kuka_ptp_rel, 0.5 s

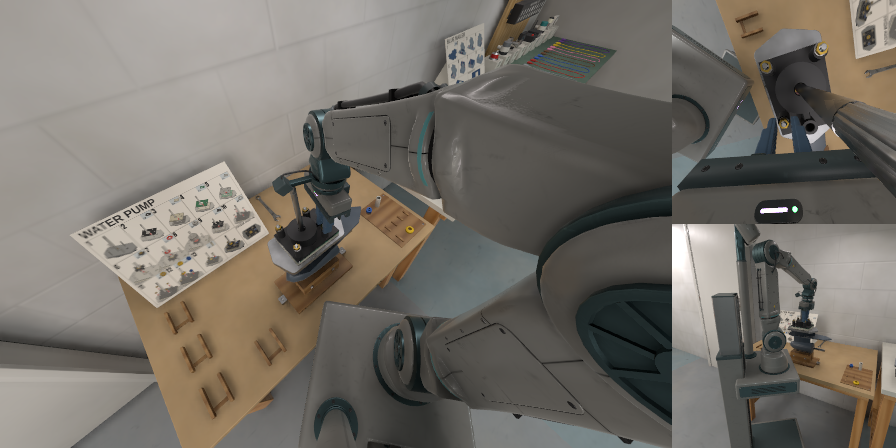R joints -2 -7 37 124 12 62 -97, 287 234 314, -7 8 -99, 77 64 0, 19. Torso joints 463. Base. Head 9 55. Camera -5 161 739, 57 9 -82, 15 -99 0

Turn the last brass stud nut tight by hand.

PTP_REL {A1 -2.63, A2 2.02, A3 -1.26, A4 -1.52, A5 -2.51, A6 2.15, A7 -21.64}
